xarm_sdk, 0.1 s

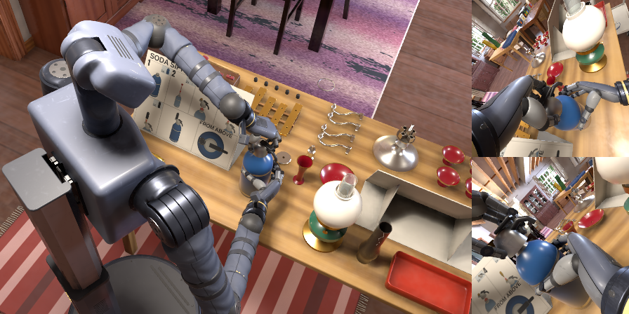R 515 -66 143, 38 92 -13, 92 -38 1, 89, tips 13 -10 123, 22 94 125, 5 94 125, -12 93 122, -28 89 109. L 512 -57 238, 1 0 -100, -85 53 -1, 41, tips 13 -18 124, 22 -71 125, 4 -77 126, -14 -70 122, -27 -71 109. Base. Camera -195 -606 1392, 43 40 -81, 75 -65 8
right.set_servo_cartesian([515.1, -65.6, 142.9, 175.1, -82.6, 72.3])
right.set_gripper_position(790)
right.move_thumb(13.3, -10.2, 123.5)
right.move_index(22.1, 94.0, 125.3)
right.move_middle(5.1, 94.1, 125.0)
right.move_ring(-11.8, 93.0, 121.9)
right.move_little(-27.6, 89.4, 109.2)
left.set_servo_cartesian([512.0, -56.8, 237.9, -179.7, 0.2, -122.2])
left.set_gripper_position(364)
left.move_thumb(13.2, -18.0, 124.1)
left.move_index(22.0, -71.3, 125.2)
left.move_middle(4.4, -76.9, 125.6)
left.move_ring(-14.3, -69.6, 121.9)
left.move_little(-27.3, -70.8, 109.1)
base.move(0.0, 0.0, 0.0)

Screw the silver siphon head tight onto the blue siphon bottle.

right.set_servo_cartesian([513.9, -63.5, 138.0, 180.9, -82.1, 67.5])
right.set_gripper_position(657)
right.move_thumb(15.2, 15.9, 127.5)
right.move_index(20.4, 74.2, 125.6)
right.move_middle(4.2, 86.4, 124.6)
right.move_ring(-11.8, 90.9, 122.1)
right.move_little(-27.7, 89.2, 109.3)
left.set_servo_cartesian([512.6, -56.9, 237.0, -179.8, 0.3, -123.0])
left.set_gripper_position(373)
left.move_thumb(13.4, -16.8, 124.1)
left.move_index(22.1, -73.4, 125.2)
left.move_middle(4.4, -79.0, 125.7)
left.move_ring(-14.3, -71.6, 121.9)
left.move_little(-27.3, -72.8, 109.1)
